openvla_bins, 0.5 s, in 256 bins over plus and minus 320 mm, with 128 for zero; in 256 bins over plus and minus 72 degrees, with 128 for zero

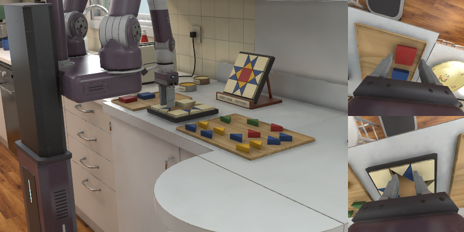R -26 -48 1824, 4 96 26, -53 -20 82, 40. L -199 -114 2051, 4 96 27, -60 -19 77, 70. Base. Camera 499, -4 -96 -27

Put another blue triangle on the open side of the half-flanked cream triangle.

143 127 96 130 167 139 110 128 128 128 128 128 128 190 128 128 128
